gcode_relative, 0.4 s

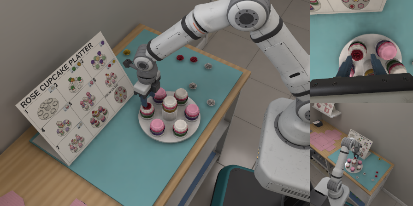R 605 31 114, 0 -1 -100, -21 -98 1, 44. Camera 325 736 1096, 20 -56 -80, -95 -32 -1

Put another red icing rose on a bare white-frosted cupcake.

G91 G1 X-9.1 Y-83.7 Z19.0 A0.2 B0.1 C0.0 S50.1
